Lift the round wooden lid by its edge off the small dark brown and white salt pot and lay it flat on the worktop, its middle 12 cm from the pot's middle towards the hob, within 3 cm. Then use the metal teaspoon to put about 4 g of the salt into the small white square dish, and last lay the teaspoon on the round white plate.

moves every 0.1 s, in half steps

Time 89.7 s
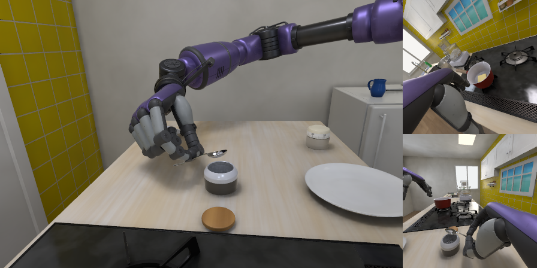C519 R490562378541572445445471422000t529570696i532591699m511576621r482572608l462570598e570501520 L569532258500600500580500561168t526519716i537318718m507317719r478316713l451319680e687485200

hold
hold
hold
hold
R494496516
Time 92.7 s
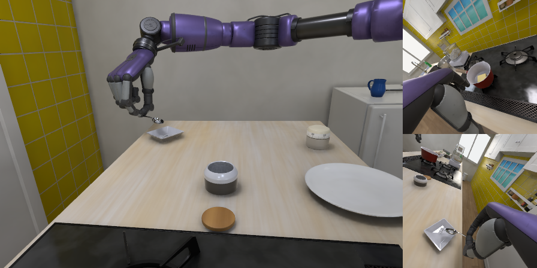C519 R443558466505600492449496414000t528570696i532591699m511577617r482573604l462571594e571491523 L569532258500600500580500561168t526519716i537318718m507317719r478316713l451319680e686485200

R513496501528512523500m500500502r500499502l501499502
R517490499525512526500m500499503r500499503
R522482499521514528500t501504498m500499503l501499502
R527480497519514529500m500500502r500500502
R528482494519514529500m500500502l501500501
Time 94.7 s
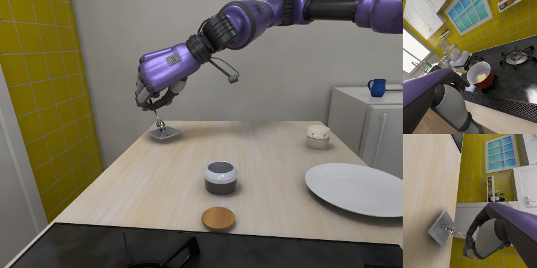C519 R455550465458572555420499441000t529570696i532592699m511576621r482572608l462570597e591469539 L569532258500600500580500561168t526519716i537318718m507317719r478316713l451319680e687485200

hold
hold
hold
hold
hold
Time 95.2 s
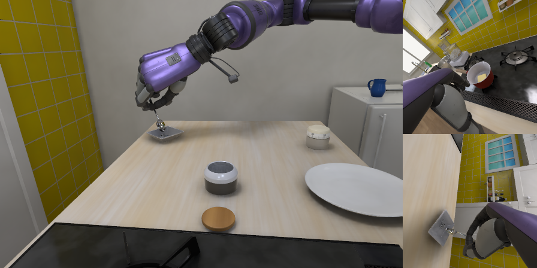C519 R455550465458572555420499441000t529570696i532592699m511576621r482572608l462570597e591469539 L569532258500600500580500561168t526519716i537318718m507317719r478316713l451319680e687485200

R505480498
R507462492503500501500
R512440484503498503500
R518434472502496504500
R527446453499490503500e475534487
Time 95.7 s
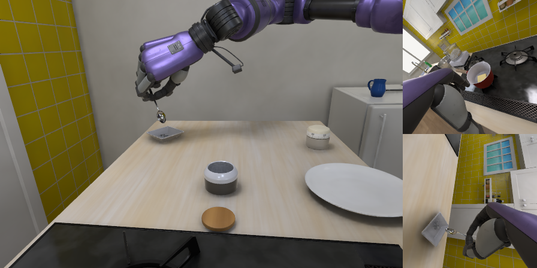C519 R457539461456571555421498439000t529570696i532592699m511576621r482572608l462570597e592468539 L569532258500600500580500561168t526519716i537318718m507317719r478316713l451319680e687485200

R535468432496482500500e471540484
R540488418495478498500e472534486
R539498412493476499500
R541504411493474499500
R541502411490474498500
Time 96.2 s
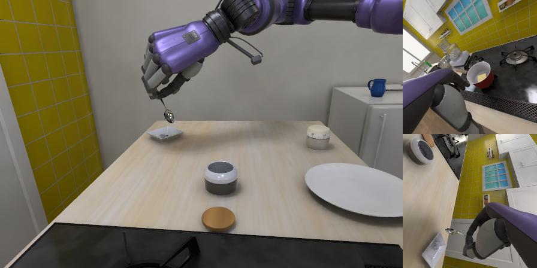C519 R466536438446573542435495425000t529570696i532592699m511576621r482572608l462570597e592469539 L569532258500600500580500561168t526519716i537318718m507317719r478316713l451319680e687485200

R544504412490474498500
R543504410490474498500
R543504410489472496500
R541502411489472496500
R541502411488474499500
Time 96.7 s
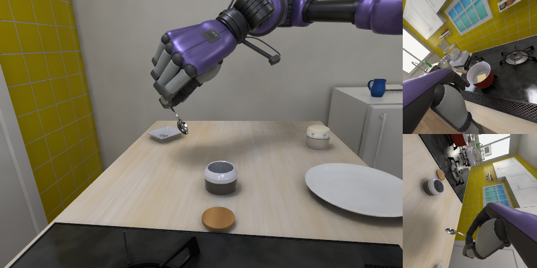C519 R477537413440576523455491411000t529570696i532592699m511576621r482572608l462570597e590472538 L569532258500600500580500561168t526519716i537318718m507317719r478316713l451319680e687485200

R541502411488474499500
R541502411489472496500
R541502411489472496500
R541504411488474499500
R540504414488474499500
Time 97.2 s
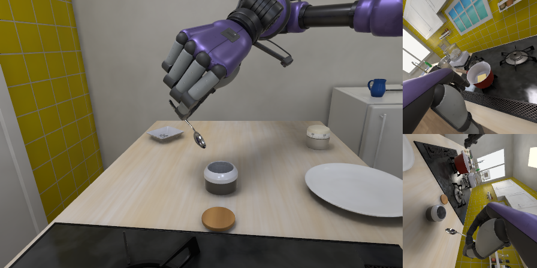C519 R487539387438578503476485404000t529570696i532592699m511576621r482572608l462570597e583479533 L569532258500600500580500561168t526519716i537318718m507317719r478316713l451319680e687485200

R535502427490478498500
R526500446492484497500
R516500471493490499500
hold
hold
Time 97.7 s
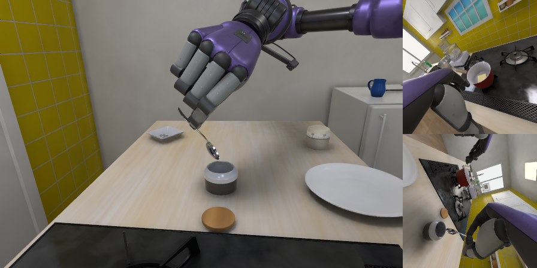C519 R493539374439579492488481403000t529570696i532592699m511576621r482572608l462570597e579484530 L569532258500600500580500561168t526519716i537318718m507317719r478316713l451319680e687485200

hold
R512510501501498513500
R522520501503496527500
R531524501504496533500
R529524502503494531500
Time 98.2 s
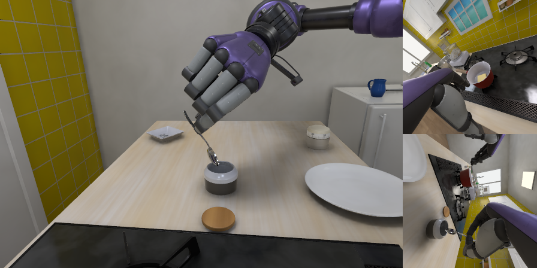C519 R495542374427568491493480402000t529570696i532592699m511576621r482572608l462570597e581481532 L569532258500600500580500561168t526519716i537318718m507317719r478316713l451319680e687485200

R520538506504496523500
R510552513506498513500
R504546514
R501532513501500497500
R496516511498500486500
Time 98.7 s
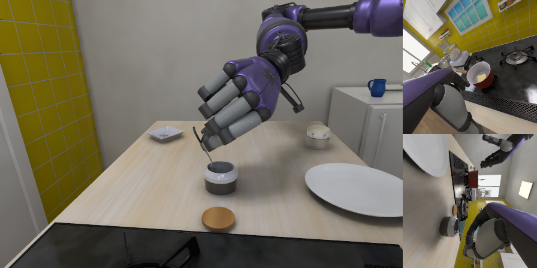C519 R498552375420560491497481402000t529570696i532592699m511576621r482572608l462570597e582481533 L569532258500600500580500561168t526519716i537318718m507317719r478316713l451319680e687485200

R493510508497500473500
R489506505493498466500
R493506503491498465500
R495504502490498472500
R496504502490498478500
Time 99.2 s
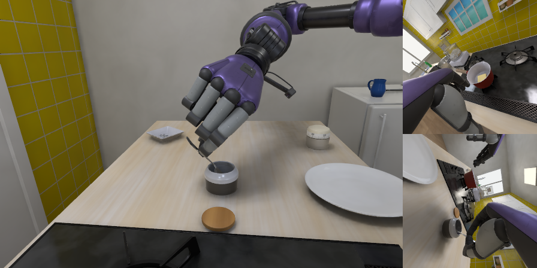C519 R496556376440579486493478403000t529570696i532592699m511576621r482572608l462570597e582480533 L569532258500600500580500561168t526519716i537318718m507317719r478316713l451319680e687485200

R497506503492498482500
R497506503492498482500
R498508501491498480500
R497510499490498478500
R500510500491498480500
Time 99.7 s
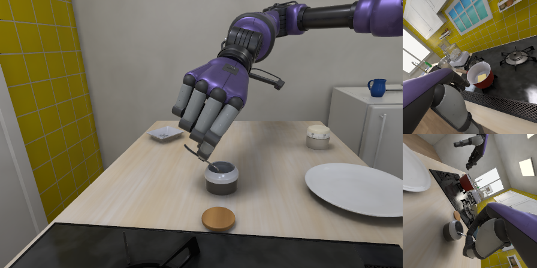C519 R496559375457587478491472404000t529570696i532592699m511576621r482572608l462570597e582481532 L569532258500600500580500561168t526519716i537318718m507317719r478316713l451319680e687485200

R502506499493498485500
R499502503493500485500
R492498506493500479500
R484498507490498474500
R479500507487496471500
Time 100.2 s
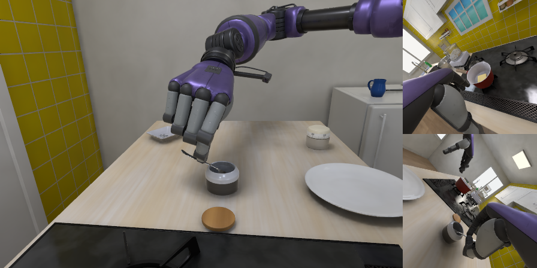C519 R495560375474592471487467406000t529570696i532592699m511576621r482572608l462570597e580484531 L569532258500600500580500561168t526519716i537318718m507317719r478316713l451319680e687485200

R481502506486498469500
R482502508488500468500
R482504508489500466500e459560457
R481506506491502465500
R481504502491502465500
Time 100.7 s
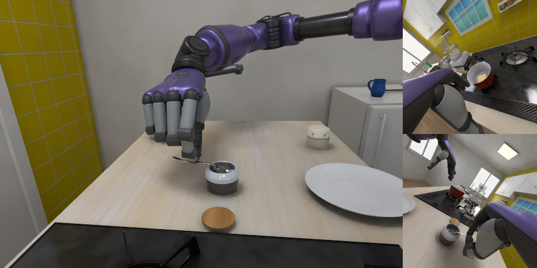C519 R491561375504591459478461411000t529570696i532592699m511576621r482572608l462570597e574493525 L569532258500600500580500561168t526519716i537318718m507317719r478316713l451319680e687485200

R486508502493502466500
R488506503493502466500
R490502502495502465500
R493498503494502468500
R496498502495500469500
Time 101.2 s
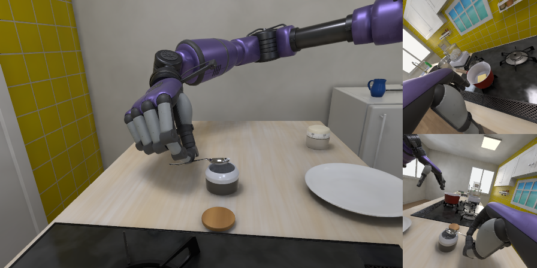C519 R489561375534581453465464413000t529570696i532592699m511576621r482572608l462570597e567504516 L569532258500600500580500561168t526519716i537318718m507317719r478316713l451319680e687485200

R499500503496500471500
R501502502497502473500
R501504502498502481500
hold
hold
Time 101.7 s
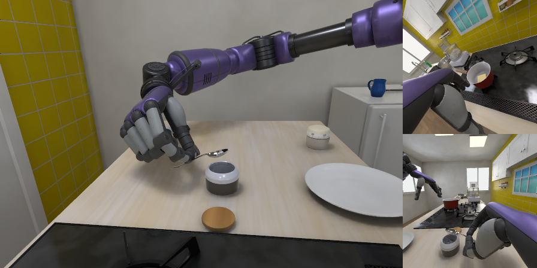C519 R490561375549571450458469415000t529570696i532592699m511576621r482572608l462570597e564510510 L569532258500600500580500561168t526519716i537318718m507317719r478316713l451319680e687485200

R503496501501500502500
R503498503
hold
hold
hold
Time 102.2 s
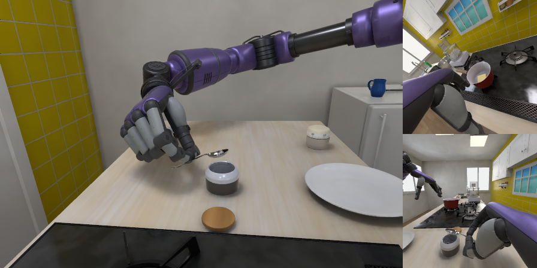C519 R490561375549571450458469415000t529570696i532592699m511576621r482572608l462570597e564510510 L569532258500600500580500561168t526519716i537318718m507317719r478316713l451319680e687485200

hold
R494498516501502502500
R485496535
R472492561502504504500
R464492580502504505500e495494494
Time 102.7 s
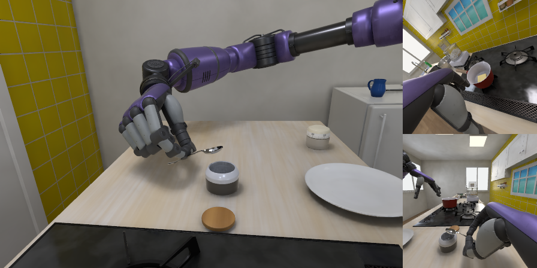C519 R486561382547573450457469415000t529570696i532592699m511576621r482572608l462570597e565508512 L569532258500600500580500561168t526519716i537318718m507317719r478316713l451319680e687485200

R459492589503506507500
R461490588503506507500
R461492588503504507500
R461494588505504506500
R461494588505504506500
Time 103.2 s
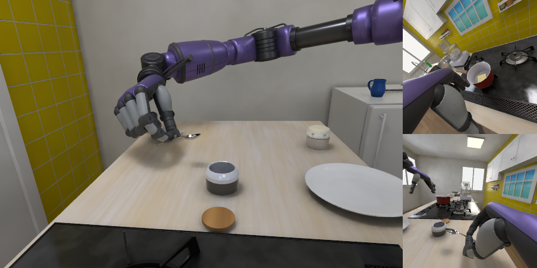C519 R474559405538577449455468417000t529570696i532592699m511576621r482572608l462570597e568503517 L569532258500600500580500561168t526519716i537318718m507317719r478316713l451319680e687485200

R462492587505504506500
R462492587505504506500
R462494587505504506500e474514468
R462494587505504506500e474512466
R462492587505504506500
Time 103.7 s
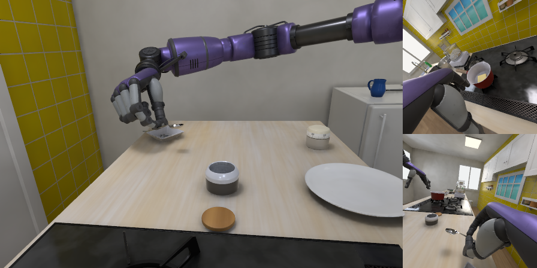C519 R461557429531581450453467418000t529570696i532592699m511576621r482572608l462570597e568500518 L569532258500600500580500561168t526519716i537318718m507317719r478316713l451319680e687485200

R462494587505504506500
R463496584505504506500
R465498584507504506500
R467494583508504507500
R469494573511502510500
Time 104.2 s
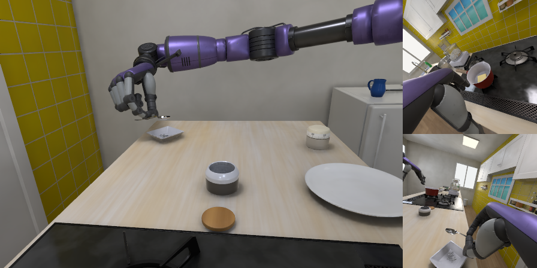C519 R450556452523584451451466419000t529570696i532592699m511576621r482572608l462570597e564502512 L569532258500600500580500561168t526519716i537318718m507317719r478316713l451319680e687485200

R475498562517498514500
R482500539525492517500
R489500520531488521500
R497500503532488523500e492478497
R503500497530488524500
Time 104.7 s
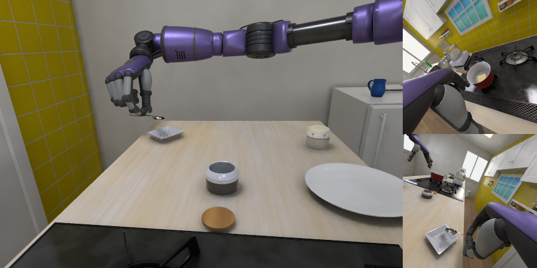C519 R443557464511595471462477410000t529570696i532592699m511576621r482572608l462570597e561498510 L569532258500600500580500561168t526519716i537318718m507317719r478316713l451319680e687485200

R506502493529486524500
R507502490527488525500
R510498489519488529500
R516490491512488532500
R521482493505490535500
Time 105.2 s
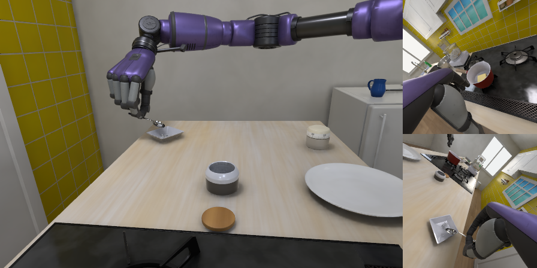C519 R443558463489599495477493403000t529570696i532592699m511576621r482572608l462570597e571490523 L569532258501600500580500561168t526519716i537318718m507317719r478316713l451319680e686485200

R525480491500490535500
R527480492497488537500
R527482492496488535500
R529484496496488535500
R531486495498488534500
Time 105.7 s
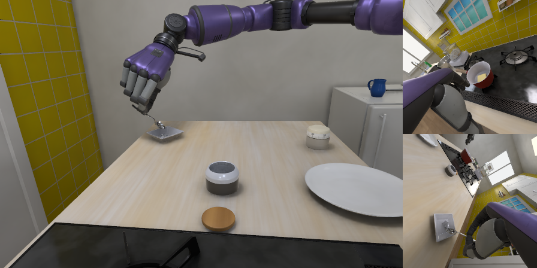C519 R447553460457590496489491401000t529570696i532592699m511576621r482572608l462570597e591472538 L569532258501600500580499561168t526519716i537318718m507317719r478316713l451319680e686485200

R531488495498488534500
R531490495500488533500
R527494497500488529500
R523496496499490522500
R513498499499492512500
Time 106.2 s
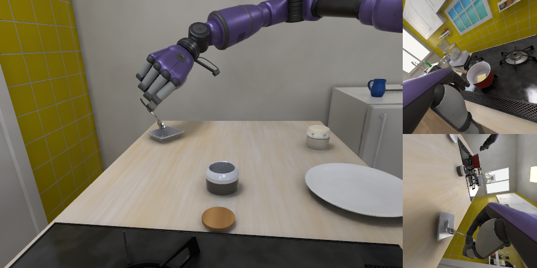C519 R453550459432573493500490400000t529570696i532592699m511576621r482572608l462570597e606466546 L569532258500600500580500561168t526519716i537318718m507317719r478316713l451319680e686485200

R504498500
hold
hold
hold
hold
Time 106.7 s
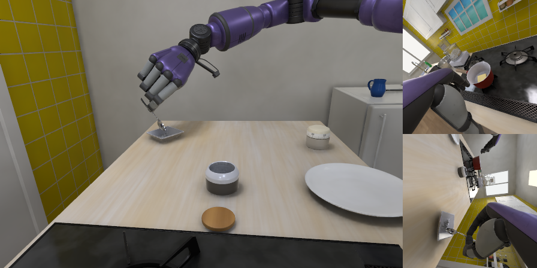C519 R453550458432572491502490401000t529570696i532592699m511576621r482572608l462570597e606466547 L569532258500600500580500561168t526519716i537318718m507317719r478316713l451319680e687485200

hold
R500480500500500496500
R498460496499500494500
R504438485501498488500
R520434471502498484500
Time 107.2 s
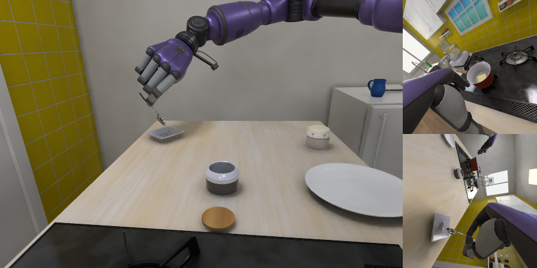C519 R453543457436576490503490401000t529570696i532592699m511576621r482572608l462570597e604465546 L569532258500600500580500561168t526519716i537318718m507317719r478316713l451319680e687485200

R543454454500500480500
R570484440500502480500
R582500433501502482500
R583502432500500485500
R584502434499498483500
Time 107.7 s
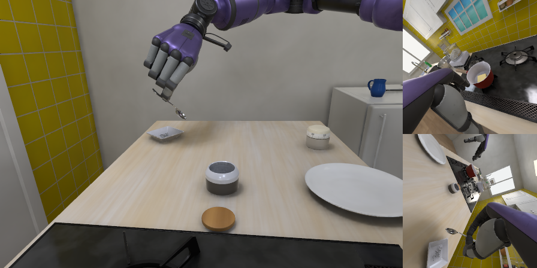C519 R471539441450587493499491400000t529570696i532592699m511576621r482572608l462570597e605457544 L569532258500600500580500561168t526519716i537318718m507317719r478316713l451319680e686485200

R584504434498498481500
R584504434497498479500
R583504432497498479500
R582504435500500480500
R582504435500500480500e453514477
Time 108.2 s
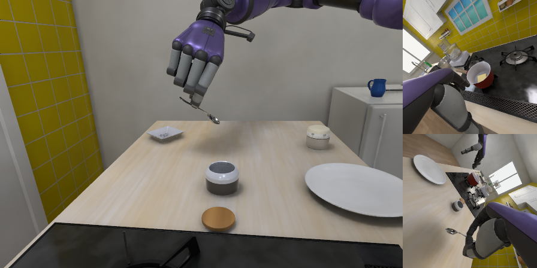C519 R494541422467594495496494400000t529570696i532592699m511576621r482572608l462570597e604452542 L569532258500600500580500561168t526519716i537318718m507317719r478316713l451319680e687485200

R582504433497498479500e451520478
R582504433495498480500
R582504435497498479500
R582504435497500479500
R582504435498500481500
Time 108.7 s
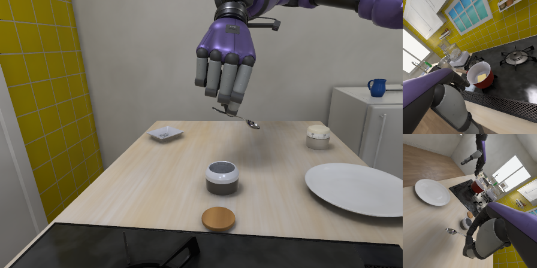C519 R517543404485599497494496400000t529570696i532592699m511576621r482572608l462570597e597452538 L569532258500600500580500561168t526519716i537318718m507317719r478316713l451319680e687485200

R582506435498498481500
R582506435495498480500
R581506437495500480500
R576504444496500482500
R567504450497500484500
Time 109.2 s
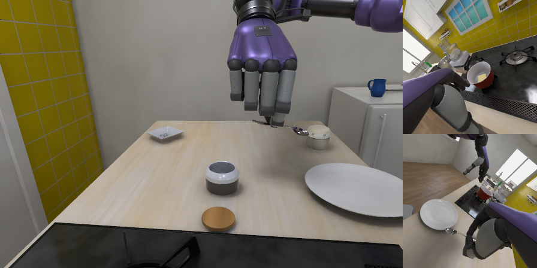C519 R540546386502600498493498400000t529570696i532592699m511576621r482572608l462570597e585466534 L569532258500600500580500561168t526519716i537318718m507317719r478316713l451319680e687485200

R564504452497500484500
R563506450497500484500
R564506447497500484500
R570508442499500483500
R574514440499500483500
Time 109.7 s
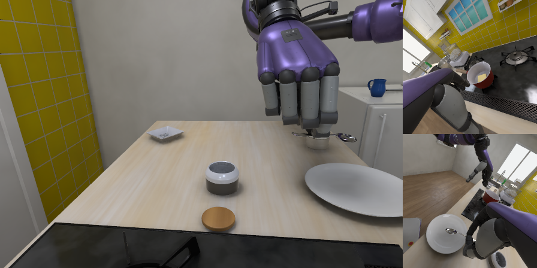C519 R558547371517598498491499400000t529570696i532592699m511576621r482572608l462570597e573499523 L569532258500600500580500561168t526519716i537318718m507317719r478316713l451319680e687485200

R566530446498498486500
R552544459499498487500
R533554476
R514562492497500497500
R505556502
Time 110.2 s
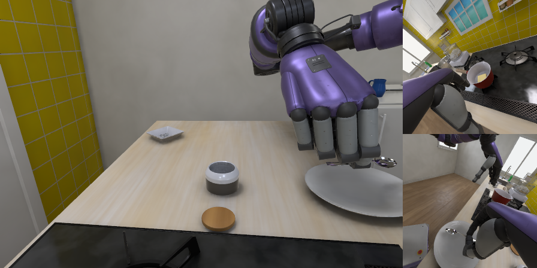C519 R570560361526597499492501400000t529570696i532592699m511576621r482572608l462570597e568516513 L569532258500600500580500561168t526519716i537318718m507317719r478316713l451319680e687485200

R502542505
R500522504
hold
hold
hold
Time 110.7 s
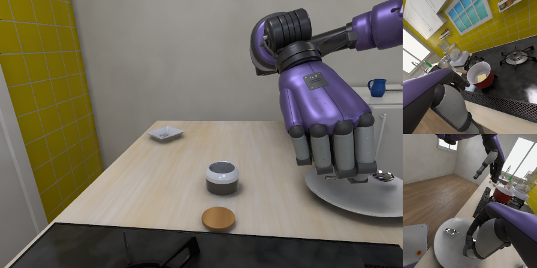C519 R570566361526596498492500400000t529570696i532592699m511576621r482572608l462570597e570516515 L569532258500600500580500561168t526519716i537318718m507317719r478316713l451319680e687485200

R502506504
R502512504
R502518504
R501518502
R501516502
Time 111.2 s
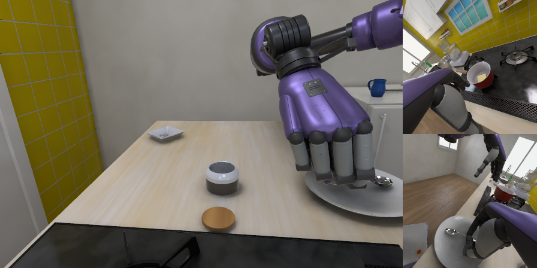C519 R570570362526596498492500400000t529570696i532592699m511576621r482572608l462570597e571517516 L569532258500600500580500561168t526519716i537318718m507317719r478316713l451319680e687485200

R501512502
R501506502
R502504504
hold
hold
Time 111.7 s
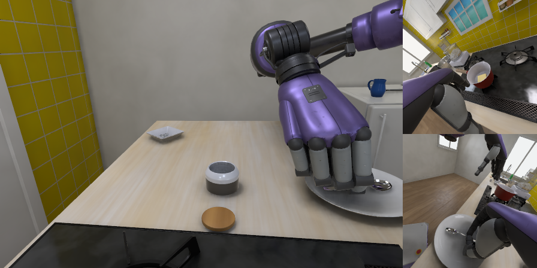C519 R570572362526596498492500400000t529570696i532592699m511576621r482572608l462570597e571517516 L569532258500600500580500561168t526519716i537318718m507317719r478316713l451319680e687485200

hold
R501498502t501502499i500499498m499500504r500500503l501500503
Rt501500500i500501500m500500504l501498504
Rt501491501i499510500m500500504r500500504l501498504
Rt501483500i498517500m500500504r500500504l500500503
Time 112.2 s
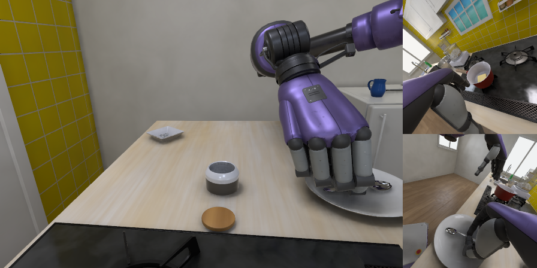C519 R570572361526596498492500400000t529566696i532597698m511576625r483572612l463568602e571518516 L569532258500600500580500561168t526519716i537318718m507317719r478316713l451319680e687485200

Rt500481502i498516499m499500504r500500503l500500503
Rt500489501i498512500m499500504r500499503
Rt500496500
Ri499503500
Rt500500499
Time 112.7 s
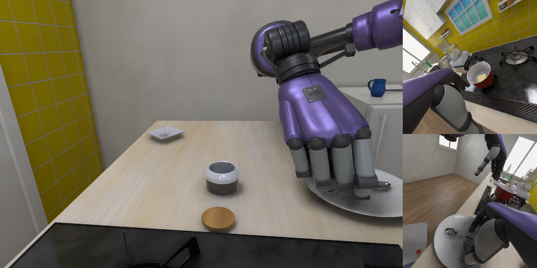C519 R570572361526596498492500400017t530551696i530613698m511576630r483571615l462568604e571517516 L569532258500600500580500561168t526519716i537318718m507317719r478316713l451319680e687485200

hold
hold
hold
R502496504
R502490504
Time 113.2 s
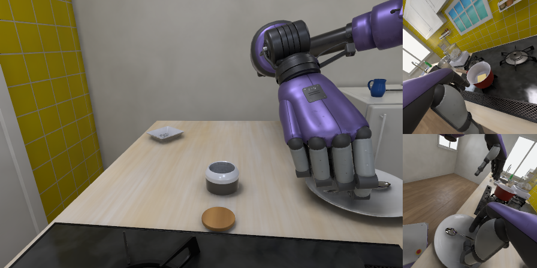C519 R570571362526596498492500400018t529551696i530613698m511576630r483571615l462568604e571517516 L569532258500600500580500561168t526519716i537318718m507317719r478316713l451319680e687485200

R501478502
R501466502
R500450504
R499434507
R492424517
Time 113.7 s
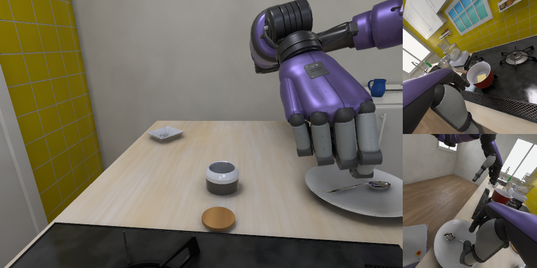C519 R570559362526597497492499400018t529551696i530613698m511576630r483571615l462568604e570514516 L569532258500600500580500561168t526519716i537318718m507317719r478316713l451319680e687485200

R478424530
R466430546e494474501
R458434558
R455436566
R454438569
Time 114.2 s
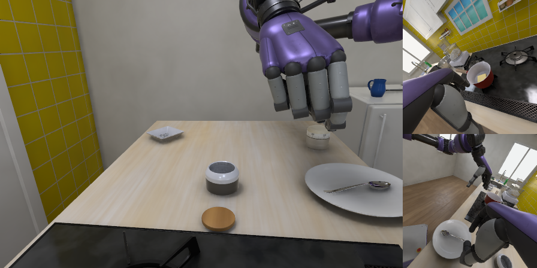C519 R560540374525597497492499400018t529551696i530613698m511576630r483571615l462568604e574496524 L569532258500600500580500561168t526519716i537318718m507317719r478316713l451319680e687485200

R459446565
R469458558
R480474544504500498500e488526488
R493490527e473558475
hold
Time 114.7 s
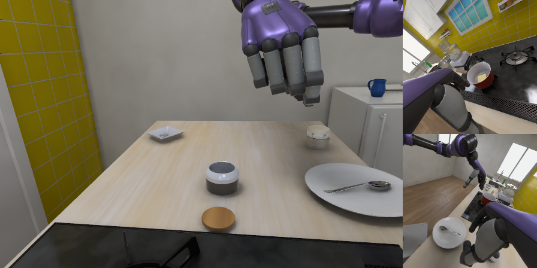C519 R553532384526596497492500400018t529551696i530613698m511576630r483571615l462568604e580479531 L569532258500600500580500561168t526519716i537318718m507317719r478316713l451319680e687485200

hold
hold
hold
hold
hold
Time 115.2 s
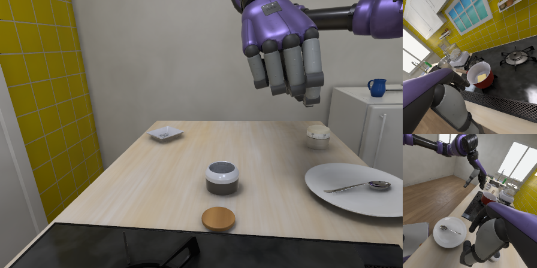C519 R554532384526596498492500400018t529551696i530613698m511576630r483571615l462568604e579482530 L569532258500600500580500561168t526519716i537318718m507317719r478316713l451319680e686485200

hold
hold
hold
hold
hold
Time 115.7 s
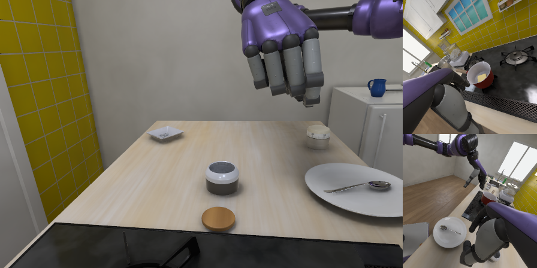C519 R554532384526596498492500400018t529551696i530613698m511576630r483571615l462568604e579482530 L569532258500600500580500561168t526519716i537318718m507317719r478316713l451319680e686485200

hold
hold
hold
hold
hold
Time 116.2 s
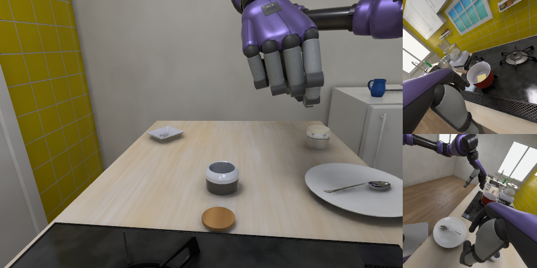C519 R554532384526596498492500400018t529551696i530613698m511576630r483571615l462568604e579482530 L569532258500600500580500561168t526519716i537318718m507317719r478316713l451319680e686485200

done
